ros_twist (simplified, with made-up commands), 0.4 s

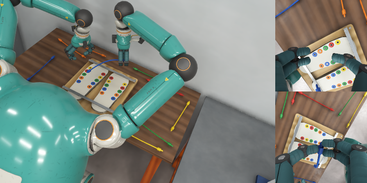R 428 -110 1028, -2 -13 -99, -88 -46 8, 6, tips 0 -14 129, 12 9 130, -12 9 130. L 441 127 924, 2 14 -99, 86 -51 -6, 42, tips 0 30 129, 12 -29 131, -12 -29 131. Base. Camera -280 -398 1752, 62 17 -76, 43 -89 15

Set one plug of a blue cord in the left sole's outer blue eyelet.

right_twist: {linear: {x: -0.057, y: 0.126, z: -0.007}, angular: {x: -0.09, y: -0.11, z: -0.85}}
right_gripper: {position: 0.000}
right_thumb: {thumb_x: 0.000, thumb_y: 0.000, thumb_z: 0.000}
right_index: {index_x: 0.000, index_y: 0.000, index_z: 0.000}
right_middle: {middle_x: 0.000, middle_y: 0.000, middle_z: 0.000}
left_twist: {linear: {x: 0.000, y: 0.000, z: 0.000}, angular: {x: 0.00, y: 0.00, z: 0.00}}
left_gripper: {position: 0.043}
left_thumb: {thumb_x: 0.000, thumb_y: 0.000, thumb_z: 0.000}
left_index: {index_x: 0.000, index_y: 0.000, index_z: 0.000}
left_middle: {middle_x: 0.000, middle_y: 0.000, middle_z: 0.000}
cmd_vel: {linear: {x: 0.000, y: 0.000}, angular: {z: 0.000}}
